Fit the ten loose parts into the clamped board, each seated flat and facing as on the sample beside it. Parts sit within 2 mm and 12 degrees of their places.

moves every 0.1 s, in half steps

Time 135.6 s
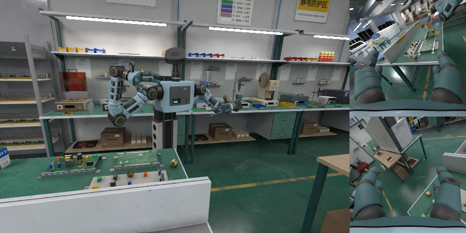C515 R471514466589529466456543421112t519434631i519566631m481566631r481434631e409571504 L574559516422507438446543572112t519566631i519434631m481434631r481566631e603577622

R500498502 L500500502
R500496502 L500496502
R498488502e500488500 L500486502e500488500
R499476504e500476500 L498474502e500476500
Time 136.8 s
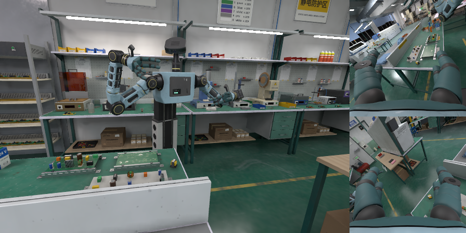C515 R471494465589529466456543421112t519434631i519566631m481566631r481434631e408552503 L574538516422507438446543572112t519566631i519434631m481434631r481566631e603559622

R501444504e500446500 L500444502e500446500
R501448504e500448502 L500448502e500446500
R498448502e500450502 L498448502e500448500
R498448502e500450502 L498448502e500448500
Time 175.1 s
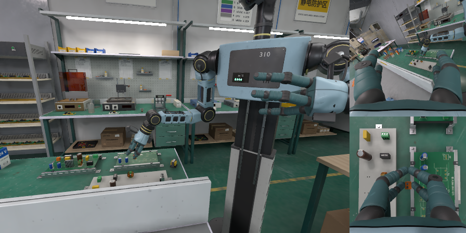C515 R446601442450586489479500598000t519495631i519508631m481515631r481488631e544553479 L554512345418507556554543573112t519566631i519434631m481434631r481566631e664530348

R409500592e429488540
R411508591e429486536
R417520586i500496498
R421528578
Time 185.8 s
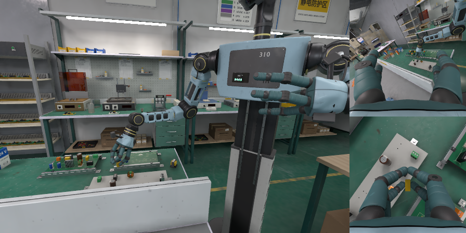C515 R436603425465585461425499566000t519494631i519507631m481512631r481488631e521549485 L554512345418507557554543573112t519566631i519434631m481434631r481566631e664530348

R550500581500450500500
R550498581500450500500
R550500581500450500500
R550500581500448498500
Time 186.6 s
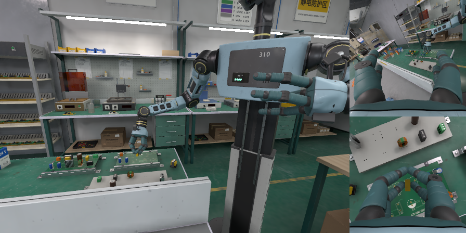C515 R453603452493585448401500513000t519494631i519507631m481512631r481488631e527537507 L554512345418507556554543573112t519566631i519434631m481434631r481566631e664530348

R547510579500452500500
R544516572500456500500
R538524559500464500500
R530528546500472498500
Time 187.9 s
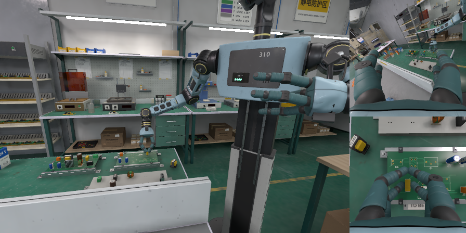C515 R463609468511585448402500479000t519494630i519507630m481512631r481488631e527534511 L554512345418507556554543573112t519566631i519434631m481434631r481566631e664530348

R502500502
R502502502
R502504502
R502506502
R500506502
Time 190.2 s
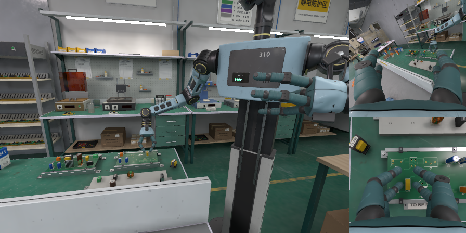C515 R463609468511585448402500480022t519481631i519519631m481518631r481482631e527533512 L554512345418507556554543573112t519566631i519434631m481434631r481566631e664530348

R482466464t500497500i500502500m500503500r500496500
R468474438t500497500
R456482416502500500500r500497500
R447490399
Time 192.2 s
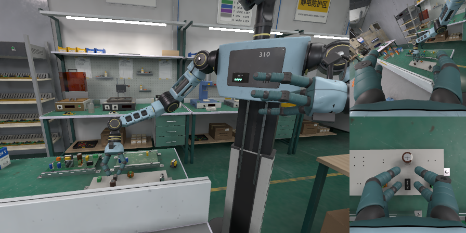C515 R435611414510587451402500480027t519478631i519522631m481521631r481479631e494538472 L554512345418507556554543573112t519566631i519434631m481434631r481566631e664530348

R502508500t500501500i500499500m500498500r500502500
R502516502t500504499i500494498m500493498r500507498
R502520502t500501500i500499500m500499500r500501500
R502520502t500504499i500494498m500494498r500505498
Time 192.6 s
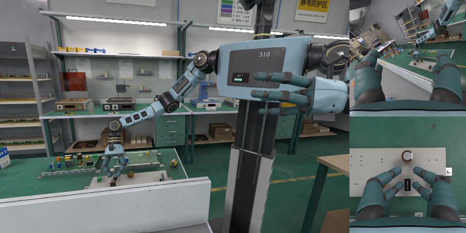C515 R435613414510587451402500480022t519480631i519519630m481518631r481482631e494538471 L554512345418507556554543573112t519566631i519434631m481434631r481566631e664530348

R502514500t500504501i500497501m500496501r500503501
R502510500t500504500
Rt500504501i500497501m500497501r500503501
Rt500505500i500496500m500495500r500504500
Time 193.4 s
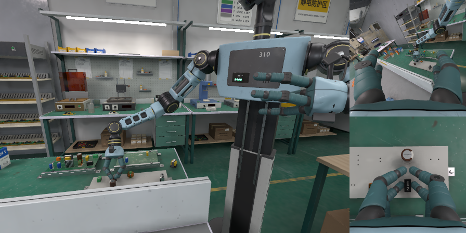C515 R435615414510587451402500480002t519492631i519510631m481514632r481485632e494538469 L554512345418507556554543573112t519566631i519434631m481434631r481566631e664530348

Rt500505500i500495500
Ri500495500
Rt500501499i500497498m500494498r500505498
Rt500501498i500496497m500493497r500507497
R502496502r500507498
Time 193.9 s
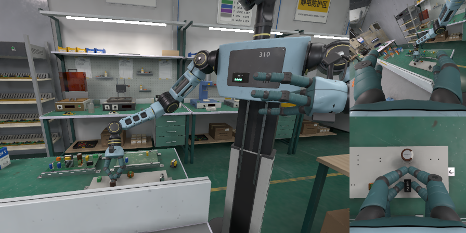C515 R435615414510587451402500480000t519494631i519507631m481514631r481485631e494538469 L554512345418507556554543573112t519566631i519434631m481434631r481566631e664530348

R502492502m500494498r500506498
R500484502i500497499
R500476502
R505466505500504500500
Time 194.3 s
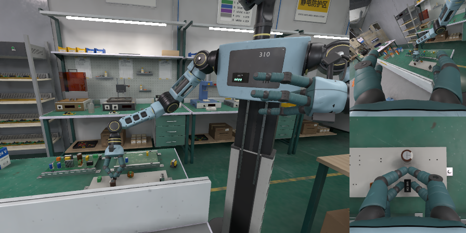C515 R434613414510587451402500480000t519494630i519507630m481513631r481486631e494538471 L554512345418507556554543573112t519566631i519434631m481434631r481566631e664530348

R512454510500510500500
R519450519500522500500
R529454530500532500500
R537466539500540500500
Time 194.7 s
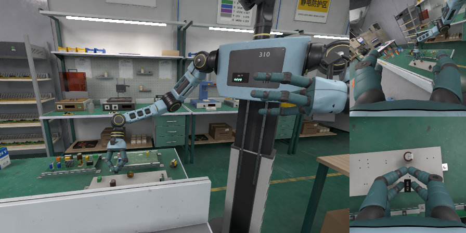C515 R437606417505587451400500490000t519494630i519507630m481513631r481486631e499539481 L554512345418507557554543573112t519566631i519434631m481434631r481566631e664530348

R541478542498546500500
R542486544498548500500
R542494546498550498500
R540496548500550498500
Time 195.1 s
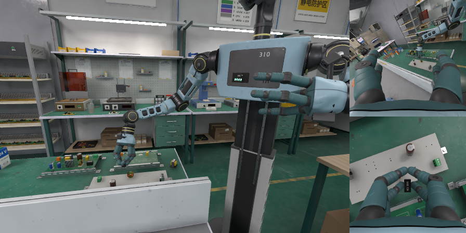C515 R443603424491587451402500518000t519494630i519507630m481513631r481486631e510541493 L554512345418507557554543573112t519566631i519434631m481434631r481566631e664530348

R540500548500550500500
R540498548500550500500
R542500548500550500500
R542500548500550500500
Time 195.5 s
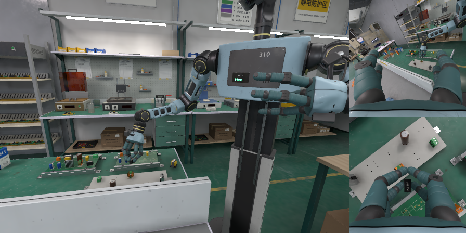C515 R449603432477587456411500546000t519494630i519507630m481513631r481486631e524543500 L554512345418507557554543573112t519566631i519434631m481434631r481566631e664530348

R542500548500550500500
R540498548500550500500
R540500548500550500500
R540500548500550500500e588502490
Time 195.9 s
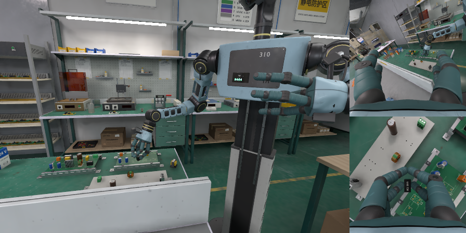C515 R456603440465587464428500570000t519493630i519507630m481513631r481486631e539544500 L554512345418507556554543573112t519566631i519434631m481434631r481566631e664530348

R542500548500550500500e587500484
R542500550500550500500
R542502550500550500500
R540508548500548502500
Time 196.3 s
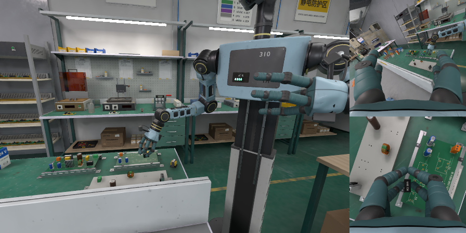C515 R462603448457587474449501586000t519493630i519507630m481513631r481486631e554544497 L554512345418507556554543573112t519566631i519434631m481434631r481566631e664530348

R540514546502546502500
R535520539502540500500
R527526530500532500500
R518528521500522500500
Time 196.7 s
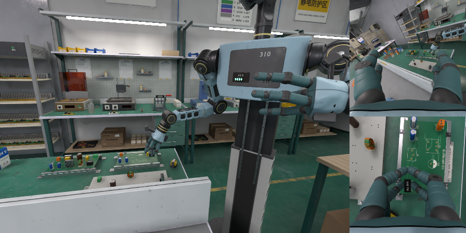C515 R468605455452587486472500596000t519493630i519507630m481513631r481486631e565544490 L554512345418507556554543573112t519566631i519434631m481434631r481566631e664530348

R508524513
R503516506
hold
hold
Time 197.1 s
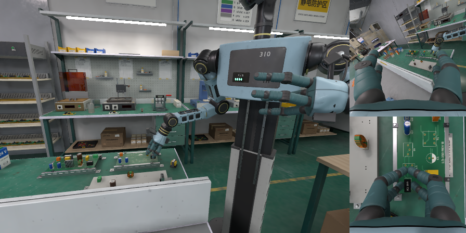C515 R470609457451586490479500598000t519493630i519507630m481513631r481486631e567544487 L554512345418507556554543573112t519566631i519434631m481434631r481566631e664530348

hold
R501502504500502500500
R501506504
R501506504
R500506502
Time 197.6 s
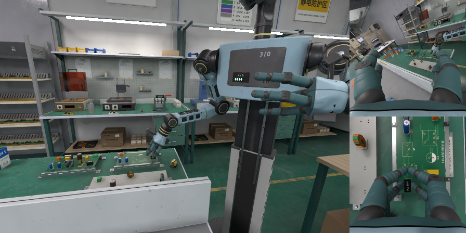C515 R470610457451586490480500598000t519493630i519507630m481513631r481486631e567544487 L554512345418507556554543573112t519566631i519434631m481434631r481566631e664530348

R500506502
R500506502
R500506502
R500502502
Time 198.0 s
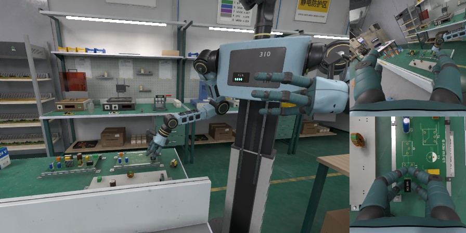C515 R470611457451586490480500598000t519493630i519507630m481513631r481486631e567544487 L554512345418507556554543573112t519566631i519434631m481434631r481566631e664530348

hold
hold
R500504502
R500508502
Rt500498500i500501500m500497499r500503499
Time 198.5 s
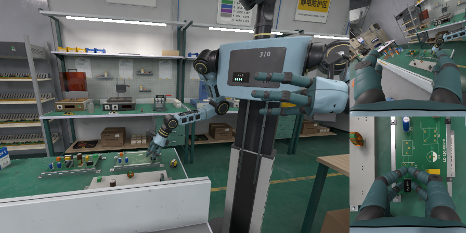C515 R470612457451586490480500598000t519493630i519507630m481513631r481486631e567544487 L554512345418507556554543573112t519566631i519434631m481434631r481566631e664530348

Rt500492501i500508501m500502500r500498500
Rt500488501i500512501m500506500r500495500
Rt500489501i500511501m500506500r500495500
Rm500505500
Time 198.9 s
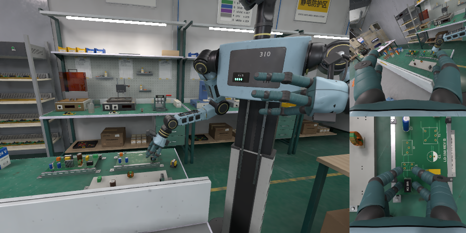C515 R470612457451586490480500598019t519482631i519517631m481518631r481482631e567544487 L554512345418507556554543573112t519566631i519434631m481434631r481566631e664530348

hold
hold
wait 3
R500492502
R500484502e500496510
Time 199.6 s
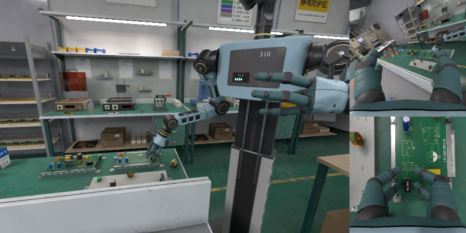C515 R470611457451586490480500598022t519480631i519519632m481520631r481480631e567544487 L554512345418507556554543573112t519566631i519434631m481434631r481566631e664530348

R500472502
R500464498
R491462483
R478464463t500499500i500501500m500501500r500499500
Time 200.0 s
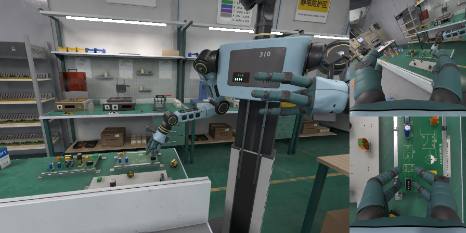C515 R469606456451586490480500598023t519480631i519519632m481520631r481480631e567544488 L554512345418507556554543573112t519566631i519434631m481434631r481566631e664530348

R461474433
R447484409e437542447
R436492393
R431496386
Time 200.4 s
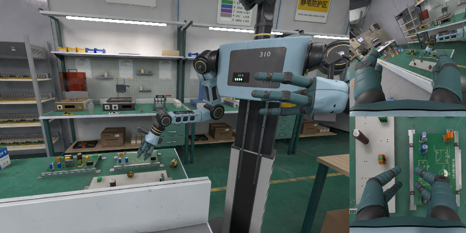C515 R460603441451587490480500598024t519479632i519520632m481521631r481479631e558550480 L554512345418507556554543573112t519566631i519434631m481434631r481566631e664530348

R434500389
R441504396500498500500
R452512415e434514442
R463518435
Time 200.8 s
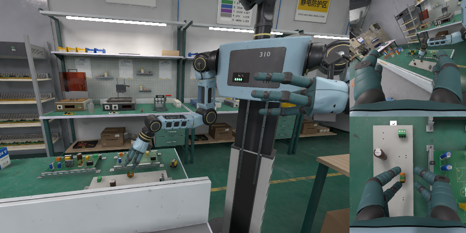C515 R451604425451587490480499598024t519479632i519520632m481521631r481479631e545555467 L554512345418507556554543573112t519566631i519434631m481434631r481566631e664530348

R478520463
R491518483
hold
hold
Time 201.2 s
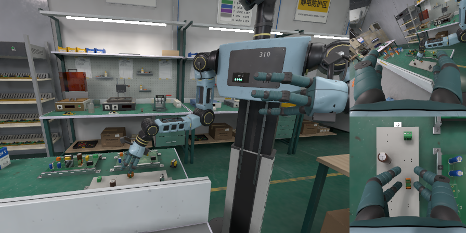C515 R448607420451587490480499598024t519479632i519520632m481521631r481479631e541555463 L554512345418507556554543573112t519566631i519434631m481434631r481566631e664530348

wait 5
R501500504
hold
hold
hold
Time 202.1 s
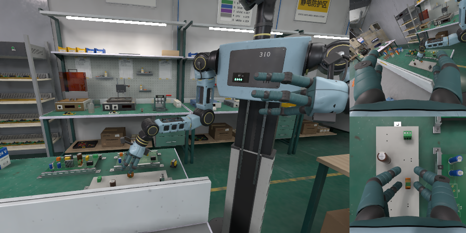C515 R448608420451587490479500598024t519479632i519520632m481521631r481479631e541555464 L554512345418507556554543573112t519566631i519434631m481434631r481566631e664530348

R500510502t500502499i500498499m500498499r500502499
R500518502m500498500r500502500
R500524502t500502500
R500520502t500504500i500495500m500495500r500505500
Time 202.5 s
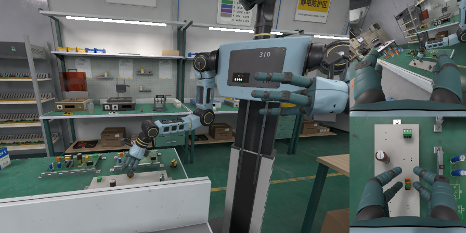C515 R448610420451587490479500598021t519481631i519519631m481519631r481481631e541555463 L554512345418507556554543573112t519566631i519434631m481434631r481566631e664530348

R500516502t500504500m500495500r500505500
R500510502t500505500m500494500r500505500
Rt500505500i500495500m500495500r500505500
Rt500504500i500495500m500495500r500505500
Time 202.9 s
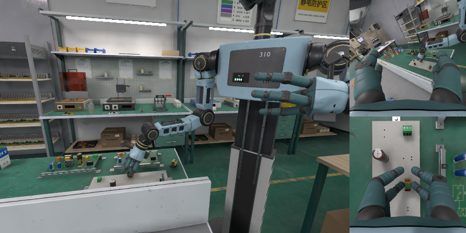C515 R448612420451587490479500598011t519486631i519514631m481514631r481486631e541555463 L554512345418507556554543573112t519566631i519434631m481434631r481566631e664530348

Rt500505500i500495500m500495500r500505500
Rt500505500i500495500m500499500r500500499
Rt500505500i500495500m500500499r500500499
Rt500505500i500495500m500500499r500500499
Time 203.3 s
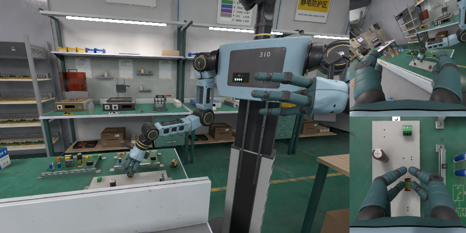C515 R448612420451587490479500598000t519492631i519508631m481513632r481486631e541555463 L554512345418507556554543573112t519566631i519434631m481434631r481566631e664530348

Rt500501499i500498499m500495498r500504499
Rt500503498i500494497m500490497r500509497
R500496502t500502498i500495497m500491497r500508497
R500492502t500504498i500493496m500489496r500510496
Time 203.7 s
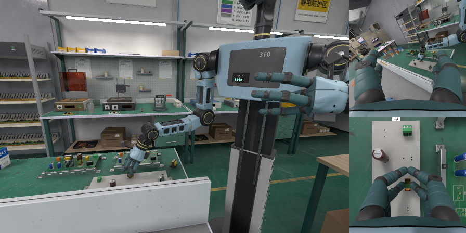C515 R448612420451587490479500598000t519493630i519506631m481512631r481487631e541555463 L554512345418507556554543573112t519566631i519434631m481434631r481566631e664530348

R500484502t500501499i500498498m500494498r500506498
R502478502i500498499
R503468504500496498500
R503460508500490498500
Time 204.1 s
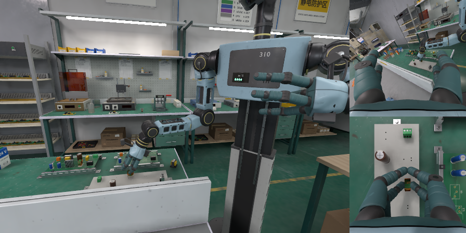C515 R448610420451587490479500598000t519493630i519507630m481511631r481487631e541555463 L554512345418507556554543573112t519566631i519434631m481434631r481566631e664530348

R505460517500478500500
R508468525500468500500
R511478533500458500500e491492572
R512488535500454500500e489486581
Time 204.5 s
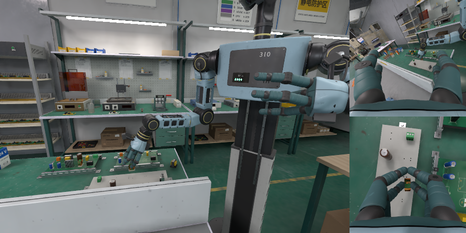C515 R449603423454587482464499593000t519493630i519507630m481511631r481487631e541555471 L554512345418507556554543573112t519566631i519434631m481434631r481566631e664530348

R514496536498450500500
R514498536498450500500
R514500538500450500500
R514498536500450500500
